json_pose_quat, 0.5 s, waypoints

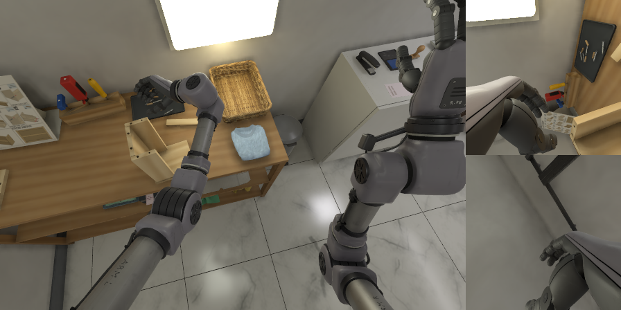R 525 -287 1429, 100 -5 -1, 2 14 99, 68, tips 14 5 124, 24 88 126, 5 88 125, -15 88 121, -37 89 109. L 641 276 1096, -31 81 -50, -93 -36 0, 36, tips 15 -21 124, 23 -72 125, 5 -72 125, -13 -72 122, -34 -73 110. Base. Head 0 66. Camera 220 0 1635, 41 0 -91, 0 -100 0
{"right": {"position": [0.525, -0.287, 1.429], "rotation": [0.544, 0.480, 0.523, 0.447], "gripper": 0.068, "thumb": [0.014, 0.005, 0.124], "index": [0.024, 0.088, 0.126], "middle": [0.005, 0.088, 0.125], "ring": [-0.015, 0.088, 0.121], "little": [-0.037, 0.089, 0.109]}, "left": {"position": [0.641, 0.276, 1.096], "rotation": [0.283, -0.715, 0.490, 0.411], "gripper": 0.036, "thumb": [0.015, -0.021, 0.124], "index": [0.023, -0.072, 0.125], "middle": [0.005, -0.072, 0.125], "ring": [-0.013, -0.072, 0.122], "little": [-0.034, -0.073, 0.110]}, "base": [0.000, 0.000, 0.000], "head": [0.000, 1.150]}

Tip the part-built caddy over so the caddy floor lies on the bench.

{"right": {"position": [0.525, -0.287, 1.409], "gripper": 0.069, "index": [0.024, 0.087, 0.125], "middle": [0.005, 0.089, 0.125], "little": [-0.037, 0.089, 0.110]}, "left": {"position": [0.641, 0.276, 1.075], "gripper": 0.037, "middle": [0.005, -0.072, 0.126], "ring": [-0.013, -0.073, 0.122]}}
